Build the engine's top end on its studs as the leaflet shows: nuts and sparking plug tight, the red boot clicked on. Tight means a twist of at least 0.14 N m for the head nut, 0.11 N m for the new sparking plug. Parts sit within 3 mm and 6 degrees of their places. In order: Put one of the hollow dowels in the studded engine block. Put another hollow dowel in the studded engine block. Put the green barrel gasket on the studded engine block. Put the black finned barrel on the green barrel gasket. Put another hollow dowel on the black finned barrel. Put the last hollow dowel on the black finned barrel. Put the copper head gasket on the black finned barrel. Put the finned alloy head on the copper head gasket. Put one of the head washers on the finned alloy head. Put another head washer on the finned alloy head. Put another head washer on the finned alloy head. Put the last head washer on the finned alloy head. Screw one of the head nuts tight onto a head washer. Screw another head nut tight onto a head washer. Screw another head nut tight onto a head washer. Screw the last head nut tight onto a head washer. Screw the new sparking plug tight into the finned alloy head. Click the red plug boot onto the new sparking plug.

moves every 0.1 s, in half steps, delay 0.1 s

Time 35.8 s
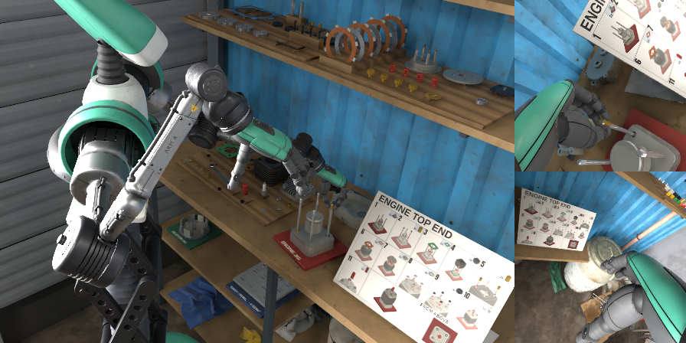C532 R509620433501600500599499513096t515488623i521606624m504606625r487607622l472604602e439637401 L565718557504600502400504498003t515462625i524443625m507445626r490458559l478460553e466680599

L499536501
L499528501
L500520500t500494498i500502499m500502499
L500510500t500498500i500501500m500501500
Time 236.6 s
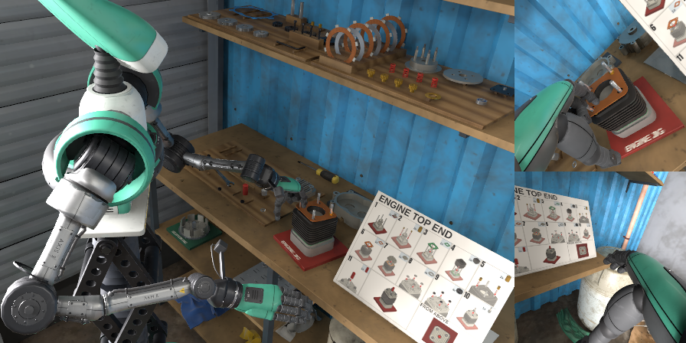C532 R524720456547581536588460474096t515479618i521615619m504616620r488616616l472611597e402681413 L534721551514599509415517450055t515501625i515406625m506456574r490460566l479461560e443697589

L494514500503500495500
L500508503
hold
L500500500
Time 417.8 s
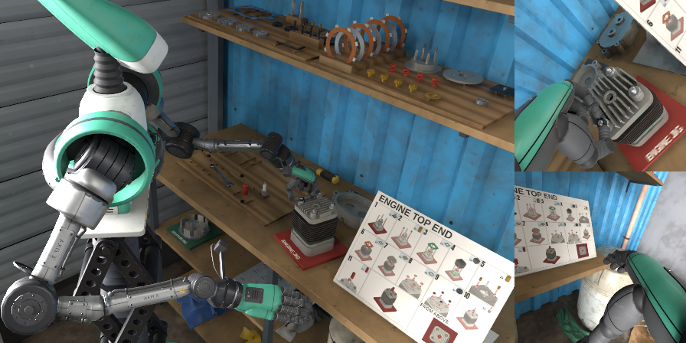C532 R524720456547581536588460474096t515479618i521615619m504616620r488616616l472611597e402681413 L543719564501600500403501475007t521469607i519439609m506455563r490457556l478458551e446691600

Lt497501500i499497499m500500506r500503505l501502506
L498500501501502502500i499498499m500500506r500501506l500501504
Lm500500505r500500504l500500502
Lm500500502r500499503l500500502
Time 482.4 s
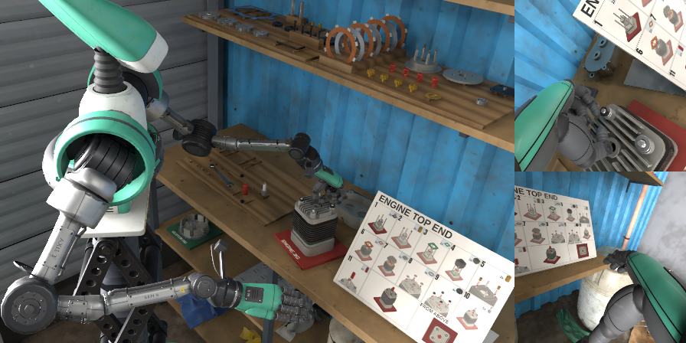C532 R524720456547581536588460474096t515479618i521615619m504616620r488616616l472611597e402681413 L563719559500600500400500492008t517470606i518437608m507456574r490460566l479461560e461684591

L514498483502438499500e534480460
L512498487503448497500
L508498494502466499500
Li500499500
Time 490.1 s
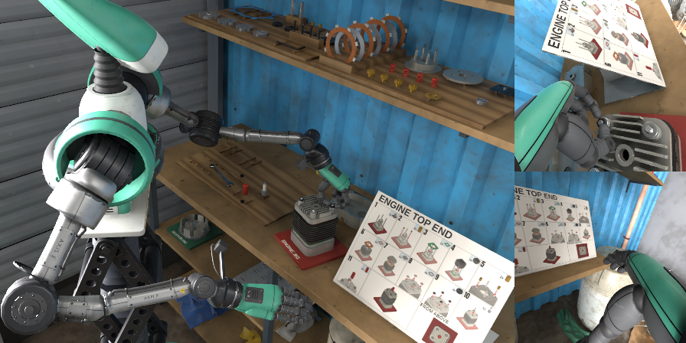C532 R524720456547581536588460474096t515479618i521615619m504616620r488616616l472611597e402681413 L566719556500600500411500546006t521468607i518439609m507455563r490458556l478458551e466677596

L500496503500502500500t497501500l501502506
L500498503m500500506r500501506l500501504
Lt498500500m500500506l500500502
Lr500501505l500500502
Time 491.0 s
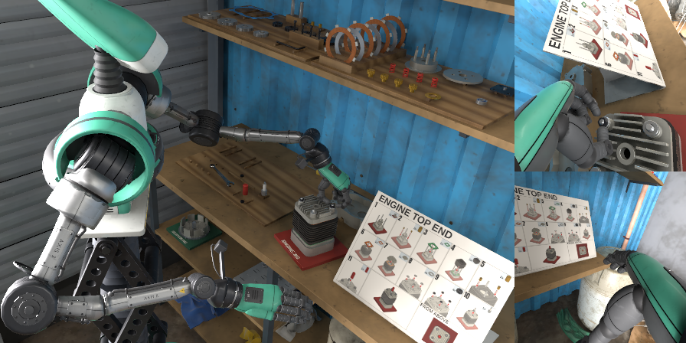C532 R524720456547581536588460474096t515479618i521615619m504616620r488616616l472611597e402681413 L566719556500600500412500547009t518470607i518436608m507456574r490460566l479460558e466677596

Ll500501501
L498500501
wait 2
L500500500500490500500
L500500500500474500500
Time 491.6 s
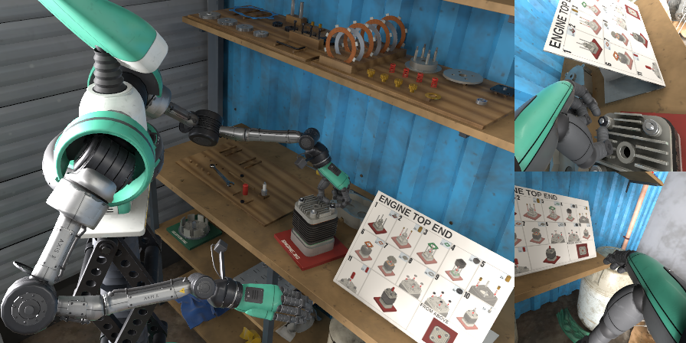C532 R524720456547581536588460474096t515479618i521615619m504616620r488616616l472611597e402681413 L566719557500600500410500544009t518470607i518436608m507456574r490460566l479461559e466677596

L500502497500454500500
L499504496501436502500
L499502496502434499500
L500502497502446499500
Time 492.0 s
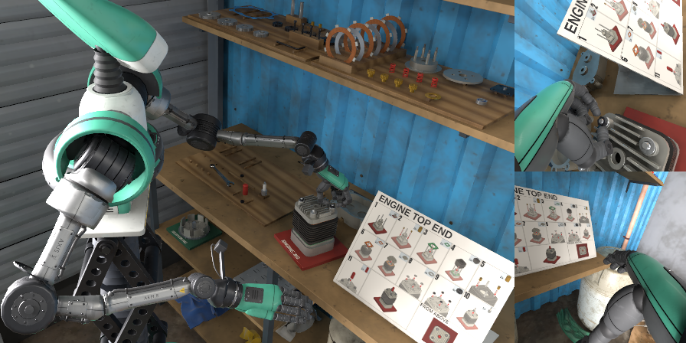C532 R524720456547581536588460474096t515479618i521615619m504616620r488616616l472611597e402681413 L566719556499600500400500506009t518470607i518436608m507456574r490460566l479461559e464681593

L502500499502466499500
hold
hold
Lt500499500i500501500
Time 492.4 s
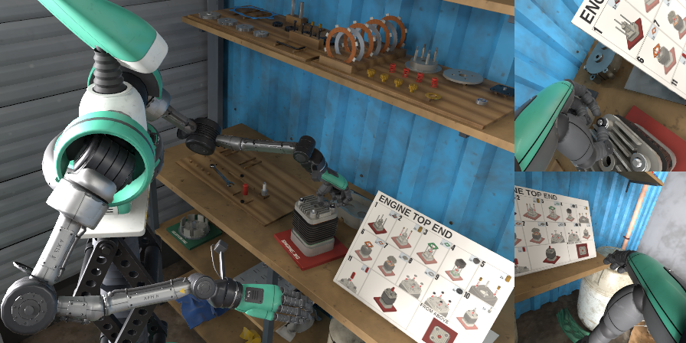C532 R524720456547581536588460474096t515479618i521615619m504616620r488616616l472611597e402681413 L566720556500600500400500491009t518470607i518436608m507456574r490460566l479461559e465681590

L499498498t500498499
Lt500495498i500505498m500500499r500500498l500500499
L499500498t500496500i501505500m500500501r499500500l501500500
Lr499500500
Lt500501501i500504501r500500501l500500501
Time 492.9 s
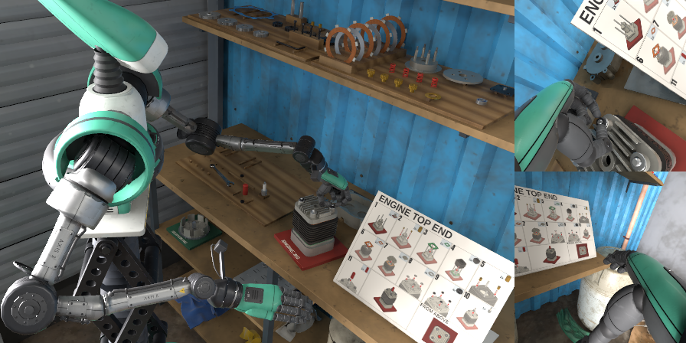C532 R524720456547581536588460474096t515479618i521615619m504616620r488616616l472611597e402681413 L566719556500600500400500491003t518466605i518440607m507456573r490460565l479461559e465681590

Lt500499498i500503498m500500499r500500499l500499500
L500502500t500499498m500500498r500500498l500499499
Lt500496498i501505497m500500497l500500498
Lt500495499r500500498l500500498
Li501506498m500500498r500499498l501500498
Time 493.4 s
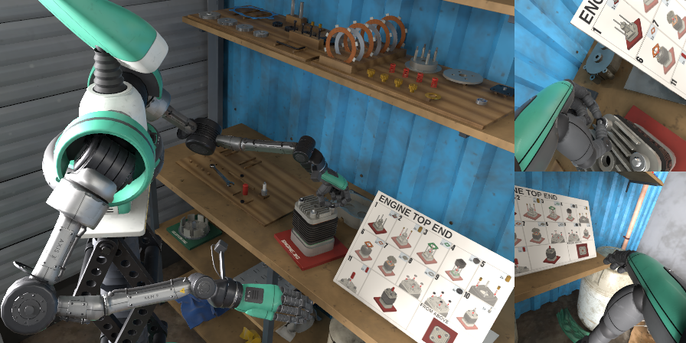C532 R524720456547581536588460474096t515479618i521615619m504616620r488616616l472611597e402681413 L566719556500600500400500491002t518466605i518441607m507456572r490460564l478461558e465681590

L500502500t500494498i501507497m500500498r500499498
L500506500t501494497r500499498l501500498
Lt501493497i502508496m500500498
L500508500
Lt501492496i502509495r500500499
hold
Lt501490496i501510495m500500499l500499499
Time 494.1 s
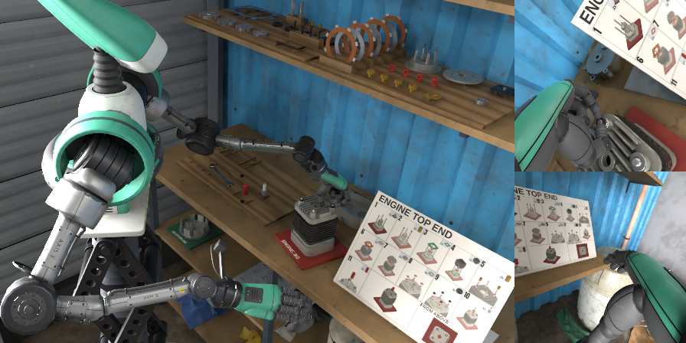C532 R524720456547581536588460474096t515479618i521615619m504616620r488616616l472611597e402681413 L566719556500600500400500491002t518466605i519442608m507456568r490459561l479460555e465681590

hold
Lt501489496i502511494r500499499
L500508500
Lt502488495i502513493m500500499r500500499l500500499
hold
Lt501487494i499514492m500500499r500500499
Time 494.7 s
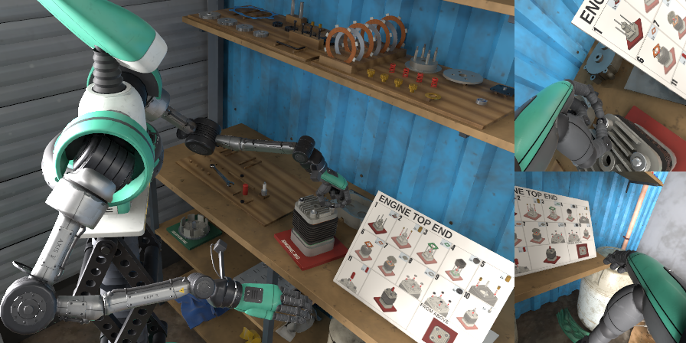C532 R524719456547581536588460474096t515479618i521615619m504616620r488616616l472611597e402681413 L566719556500600500400500491001t518465606i524443608m507456567r490459560l478460554e465682590

hold
Lt503486493i499515491m500500499r500499499
Lt505485492i503515490l500499499
hold
Lt505484491i504516489m500499499r500500499
hold
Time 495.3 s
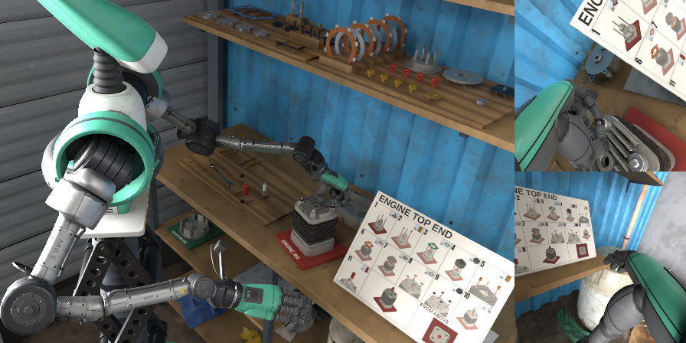C532 R524720456547581536588460474096t515479618i521615619m504616620r488616616l472611597e402681413 L566719556500600500400500491002t516466606i518442608m507456566r490458558l478459553e465682590

Lt505482490i504517488m500500499r500500499l501500499
hold
Lt505481490i504518487m500500499r500499499
L498508504500502500500
L500508503500514500500t505480489i504519486m500500499r499499499l500500499
L500510503500528503500
L500510503500536503500
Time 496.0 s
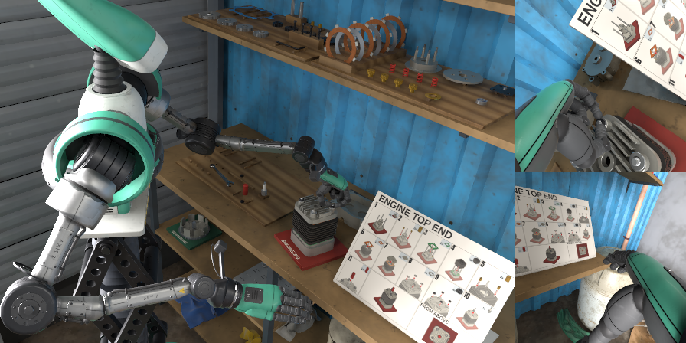C532 R524720456547581536588460474096t515479618i521615619m504616620r488616616l472611597e402681413 L566719556501600500400501498002t517465606i519442608m507455564r490457557l479459551e464681591

L500510503500536500500
L501510502500536500500
L501510502501536502500
L501510502500524503500
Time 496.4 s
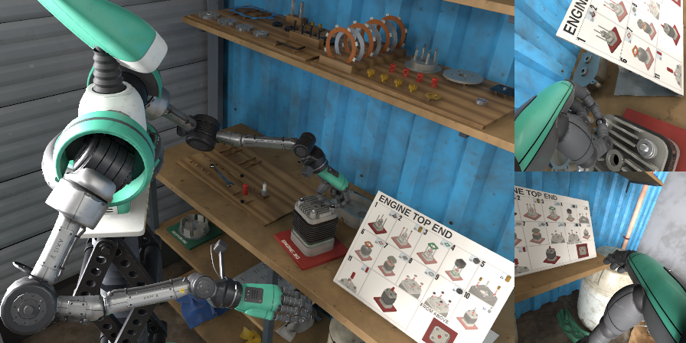C532 R524719456547581536588460474096t515479618i521615619m504616620r488616616l472611597e402681413 L566719556501600500403501524002t520466606i518442608m507456564r490457557l478459551e465679594

hold
L500510500500502500500
hold
hold
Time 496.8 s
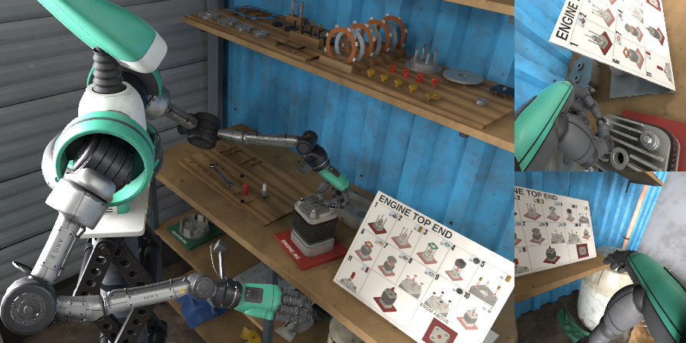C532 R524719456547581536588460474096t515479618i521615619m504616620r488616616l472611597e402681413 L566719556500600500405500530002t521466606i518442608m507456564r490457557l478459551e465679595

L500510500501514502500
L500510500500528503500
L498510501498534501500
L498510501500532500500t498480489m500499499r500500499
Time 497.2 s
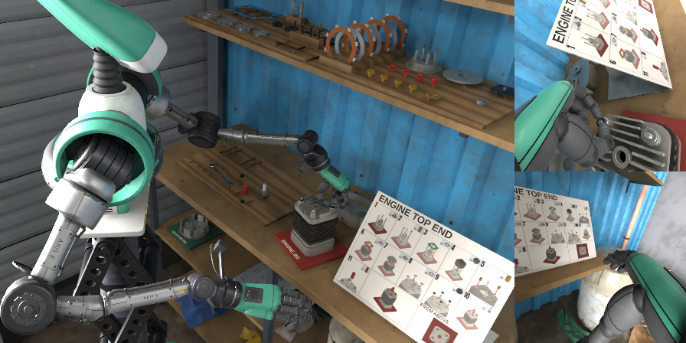C532 R524719456547581536588460474096t515479618i521615619m504616620r488616616l472611597e402681413 L566719556500600500408500539002t522466606i518442608m507456564r490457557l478459551e466678595

L498510501501522502500
hold
Lt496481489i505520485
hold
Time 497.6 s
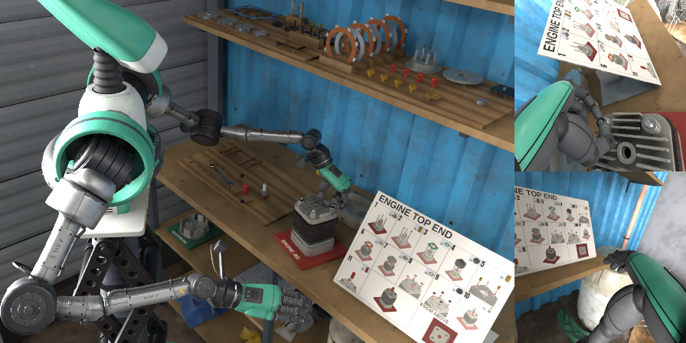C532 R524720456547581536588460474096t515479618i521615619m504616620r488616616l472611597e402681413 L566719556500600500415500553002t523465606i518442608m507455563r490457556l478459551e467676595

L498510501500502500500
L498510501500514500500
L498510501501526502500
L501510502501534502500
L500510503498532501500
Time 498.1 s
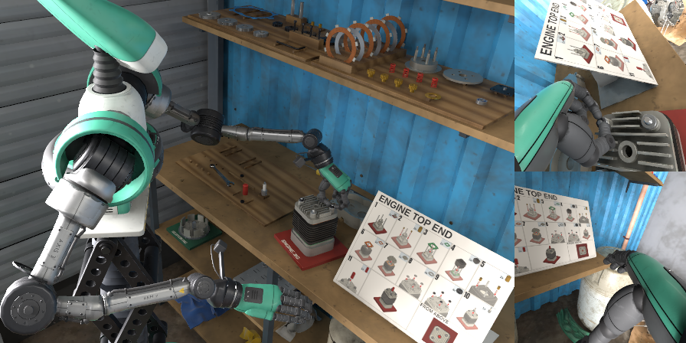C532 R524720456547581536588460474096t515479618i521615619m504616620r488616616l472611597e402681413 L566719556501600500420500560002t523465606i518442608m507455563r490457556l478459551e468675595

L501510504498520501500
Lt498483489i504517489
Lt498489494i502512493
Lt495506504i499496503m499502512r500503510l501502509
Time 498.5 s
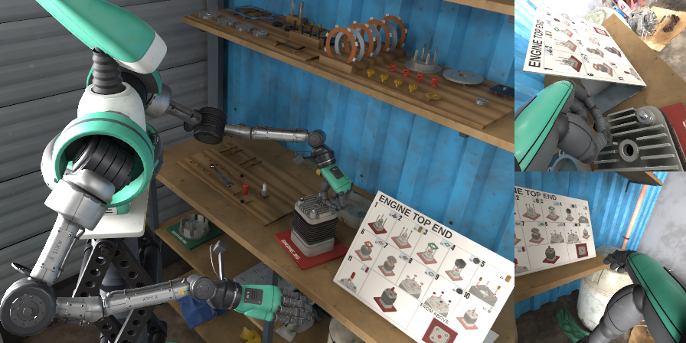C532 R524720455547580536588460474096t515479618i521615619m504616620r488616616l472611597e402681413 L566720554500600500430500572000t522457602i520448604m507455563r490457556l478459551e470674593

L504502505500500500500t495501504
Lt495500504
hold
Lt497497498i501506497m500500499l500500499
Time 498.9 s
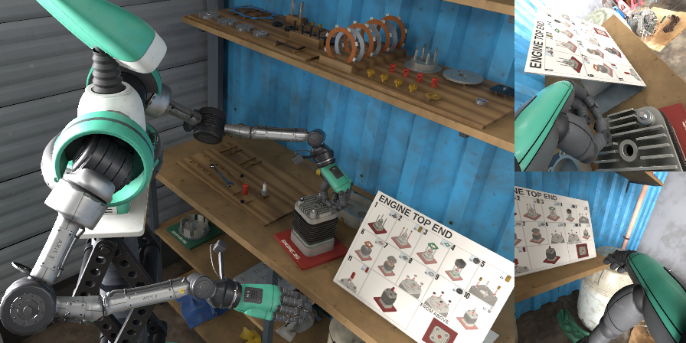C532 R524719456547580536588460474096t515479618i521615619m504616620r488616616l472611597e402681413 L566719554500600499430501572000t522457605i519444608m506457574r490460565l479461560e470674594

L505508506t498490493i503514492m500500497r500500497l500500497
Lt499485489i504518488r500500498l501500498
Lt498488491i503515490r500500498l501500499
Lt497497497i501505496m500500501r500500501l500500501
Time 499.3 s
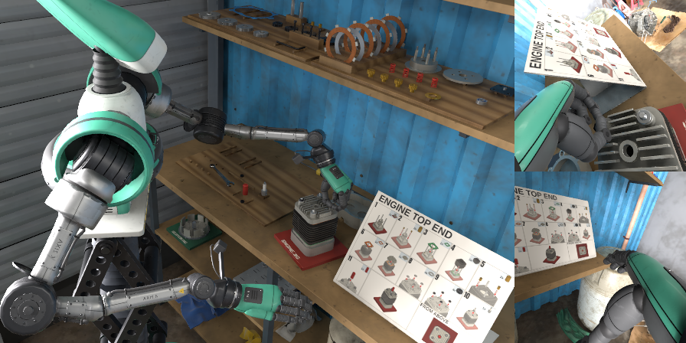C532 R524720455547581536588460474096t515479618i521615619m504616620r488616616l472611597e402681413 L566719554500600499430501572000t522456604i519446606m506457571r490460564l479461557e470674593

Lt496508501i499495500m500500502r500500502l500500502
Lt496512502i499492501m500500502
Lt496512503i499492502m500499502r500500502
Lt495512505i500497502r500500501
